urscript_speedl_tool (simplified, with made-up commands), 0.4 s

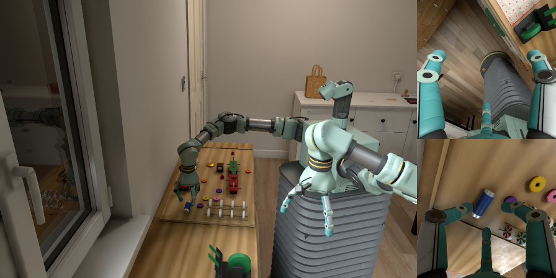R -92 849 1304, 0 100 0, 100 0 -9, 58, tips 0 -36 147, 32 19 146, -32 18 147. L 297 566 794, 0 100 0, -96 0 29, 142, tips 0 82 147, 71 -41 147, -71 -41 147. Base. Camera 1697, 0 39 92, 100 0 0

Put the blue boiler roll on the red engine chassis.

right: speedl(in_tool([0.000, -0.006, 0.091, 0.00, 0.00, 0.03]), a=5)
right: rq_move(161)
right: set_thumb([0.000, 0.013, 0.000])
right: set_index([-0.007, -0.005, 0.000])
right: set_middle([0.009, -0.005, 0.000])
left: speedl(in_tool([0.000, 0.000, 0.000, 0.00, 0.00, 0.00]), a=5)
left: rq_move(0)
left: set_thumb([0.000, 0.000, 0.000])
left: set_index([0.000, 0.000, 0.000])
left: set_middle([0.000, 0.000, 0.000])
set_base([0.000, 0.000, 0.000])
